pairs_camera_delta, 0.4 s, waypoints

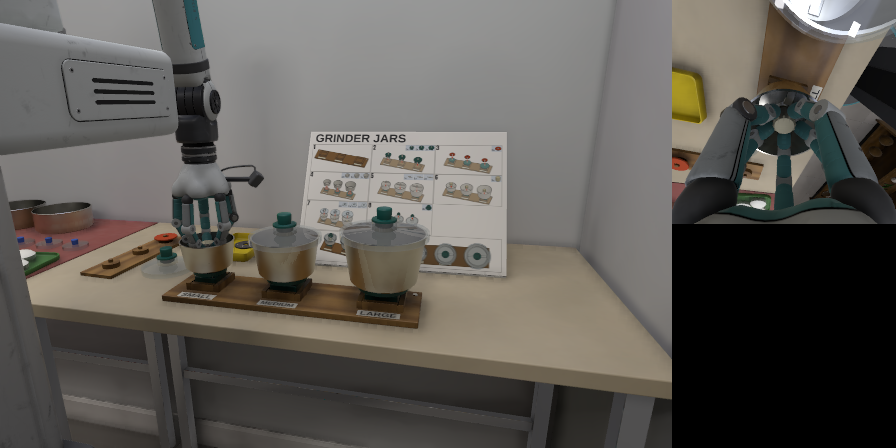R -240 33 804, 1 96 27, -80 17 -57, 25, tips 0 -21 147, 20 -6 147, 12 17 147, -12 17 147, -19 -6 147. Base. Camera 346, -1 -96 -27

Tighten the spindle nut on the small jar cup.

position x=+0 y=+0 z=+0 rotation rx=+0.1 ry=+0.1 rz=+0.0 grip=-18 thumb thumb_x=+0 thumb_y=+13 thumb_z=-7 index index_x=-20 index_y=+6 index_z=-12 middle middle_x=-12 middle_y=-16 middle_z=-12 ring ring_x=+12 ring_y=-16 ring_z=-12 little little_x=+19 little_y=+6 little_z=-12 | base forward=+0 left=+0 turn_left=+0.0
